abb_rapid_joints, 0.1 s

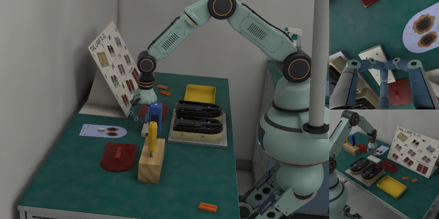R joints -8 42 89 -2 41 60, 533 78 49, 0 0 -100, 63 -78 0, 3, tips 0 -9 132, 8 5 132, -9 5 132. Torso joints 275. Base. Camera 321 1789 871, 7 -91 -40, -99 -10 6
MoveAbsJ [-8.1,41.6,89.4,-1.9,41.4,60.4], vmax, fine, tool0;
g_MoveTo 3.0;
Set_thumb [0.0,-9.1,131.9];
Set_index [8.0,4.8,131.7];
Set_middle [-8.8,5.1,131.9];
Set_torso [275.3];
Set_base [0.0,0.0,0.0];

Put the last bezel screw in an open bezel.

MoveAbsJ [-6.8,41.7,90.0,-1.7,40.6,45.6], vmax, fine, tool0;
g_MoveTo 0.0;
Set_thumb [0.0,-7.3,130.8];
Set_index [6.2,4.4,130.7];
Set_middle [-6.0,3.2,130.0];
Set_base [0.1,0.1,0.0];
